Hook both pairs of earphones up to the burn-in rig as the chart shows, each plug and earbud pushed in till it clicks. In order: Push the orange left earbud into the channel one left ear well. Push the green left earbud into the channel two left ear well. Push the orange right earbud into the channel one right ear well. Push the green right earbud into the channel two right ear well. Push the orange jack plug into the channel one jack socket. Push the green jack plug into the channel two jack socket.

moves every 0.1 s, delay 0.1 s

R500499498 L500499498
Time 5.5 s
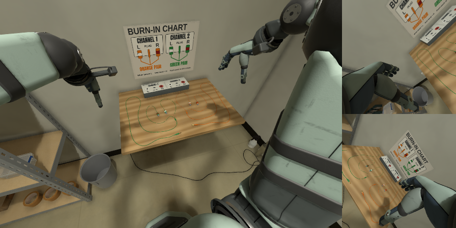C547 R553556349500600500452500588080t513490603i518589604m503589605r489590602e537502271 L437571337499600500547501412081t513510603i518411604m503411605r489410602e446511244 E473547

R499497498 L499498498
R499493499e500494501 L499493499e500495501
R500487499e499487502 L499487499e500488502
R500481498e499482502 L500482498e499482502
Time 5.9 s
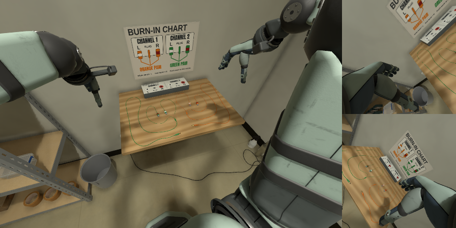C547 R553555350500600500452500588080t513490603i518589604m503589605r489590602e538503271 L437571337499600500547500412081t513510603i518411604m503411605r489410602e446512244 E473547

R499477498e500480500 L500478498e500480501
R499473498e502479499 L500473498e501479500
R500475498e501479500 L500475498e501480501
R500477498e501480501 L500477499e500480501
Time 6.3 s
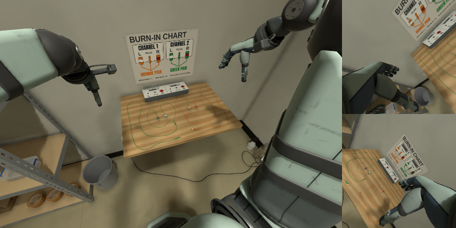C547 R553554349500600500452500588080t513490603i518589604m503589605r489590602e538503271 L437570337499600500547501412081t513510603i518411604m503411605r489410602e446512244 E473547

R500480499e500480502 L499480499e500481502
R499480499e499480502 L499481499e499481502
R499479498e499480501 L499480498e499480501
R499478498e500480501 L500478498e500480501
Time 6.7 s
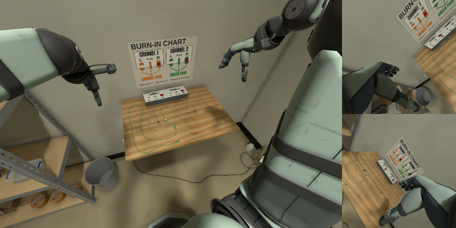C547 R553554349500600500452500588080t513490603i518589604m503589605r489590602e538503271 L437570337499600500547500412081t513510603i518411604m503411605r489410602e446512244 E473547

R500479498e500480501 L500478498e500480501
R500479498e500480501 L500479498e500480501
R500480499e499480502 L499480498e499481502
R499480499e499480502 L499480498e499481502
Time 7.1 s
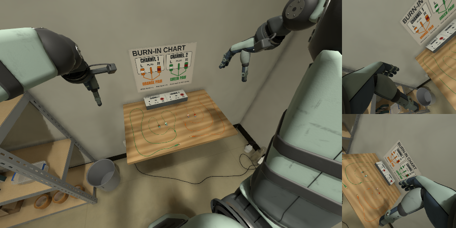C547 R553554349500600500453500588080t513490603i518589604m503589605r489590602e538503271 L437570337499600500547501412081t513510603i518411604m503411605r489410602e447512244 E473547

R499479498e500480501 L499479499e500480501
R499479498e500480501 L500479499e500480501
R500479498e499480501 L500480498e500481502
R500482498e498481502 L500483498e499481502
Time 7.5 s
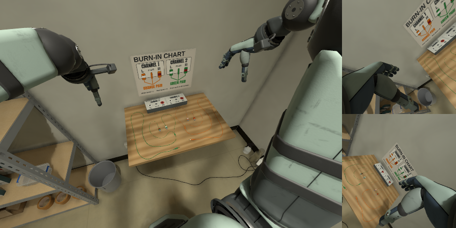C547 R553554349500600500452500588080t513490603i518589604m503589605r489590602e538503271 L437570337499600500547501412081t513510603i518411604m503411605r489410602e447512244 E473547

R499488498e498484503 L499488498e498485502
R499494498e498492502 Le499492502
hold
hold
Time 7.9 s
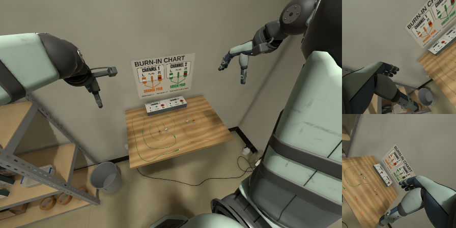C547 R553556349500600500452500588080t513490603i518589604m503589605r489590602e537502271 L437572337499600500547500412081t513510603i518411604m503411605r489410602e446511244 E473547

hold
hold
hold
B503497499
B509490496
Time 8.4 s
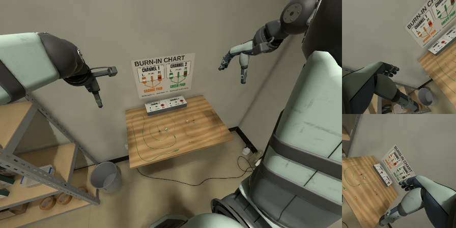C547 R553556349500600500452500588080t513490603i518589604m503589605r489590602e537502271 L437571337499600500547501412081t513510603i518411604m503411605r489410602e446511244 E473547

R500500501 B517482493
B524474490
B531467488
B536461486
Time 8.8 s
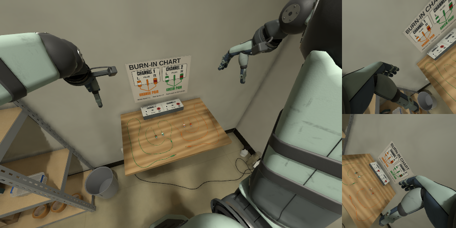C547 R553555350500600500452500588080t513490603i518589604m503589605r489590602e537503271 L437571338500600501547501412081t513510603i518411604m503411605r489410602e446511243 E473547

B540456484
B542453482
B543452482
B543453482
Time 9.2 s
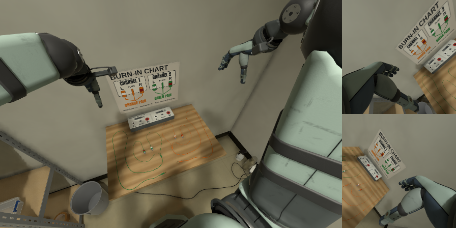C547 R553556350500600500452500588080t513490603i518589604m503589605r489590602e536502268 L437572337499600500547500412081t513510603i518411604m503411605r489410602e445511240 E473547

B542454483
B540457484
B536462485
B530468487
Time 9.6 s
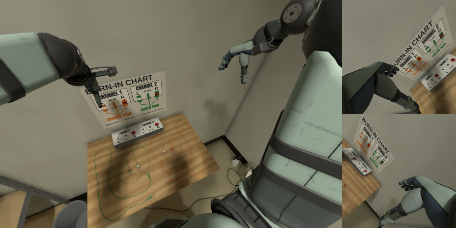C547 R553556349500600500452500588080t513490603i518589604m503589605r489590602e536502267 L437571337499600500547500412081t513510603i518411604m503411605r489410602e445511240 E473547

B523474490
B517482494
B509490497
hold
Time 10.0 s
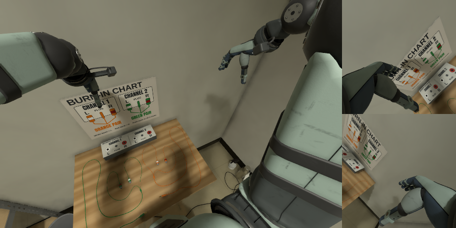C547 R552556348500600500452500588080t513490603i518589604m503589605r489590602e536502268 L437571336499600500547500412081t513510603i518411604m503411605r489410602e445510241 E473547

hold
L499499497
hold
hold
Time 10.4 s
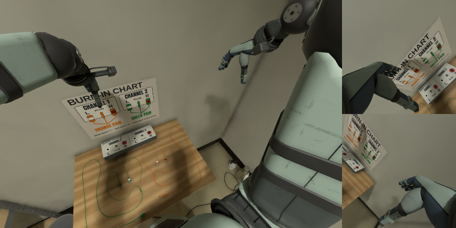C547 R553555349500600500452500588080t513490603i518589604m503589605r489590602e538502272 L437571337499600500547501412081t513510603i518411604m503411605r489410602e446511244 E473547

hold
hold
hold
R499498496
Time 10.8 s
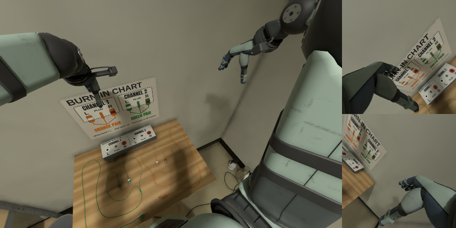C547 R553556349500600500452500588080t513490603i518589604m503589605r489590602e537502271 L437571337499600500547500412081t513510603i518411604m503411605r489410602e446511244 E473547

hold
hold
Ri499500500m500490501r500495501
Ri497500500m500464490r500472498
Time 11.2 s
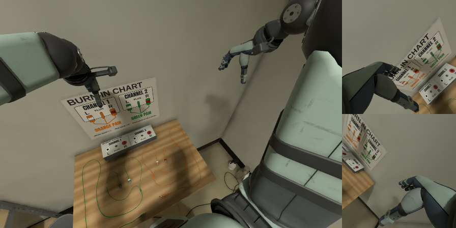C547 R553556349500600500452500588080t513490603i518589604m503589605r489590602e538502271 L437571337499600500547500412081t513510603i518411604m503411605r489410602e446511244 E473547

Ri496500500m501450470r501448478
Ri496500500m502462462r502453460
Rm502482470r501473458
Rr501493474
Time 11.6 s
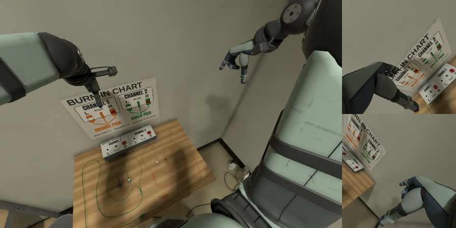C547 R553556349500600500452500588062t513490603i513589604m505539574r491536574e537502271 L437571337499600500547500412081t513510603i518411604m503411605r489410602e446511244 E473547

Rm500498494
Rm500499496r500500496
hold
Rm500500498 Li499500500m500510501r500506501
Li497500500m500537490r500528499
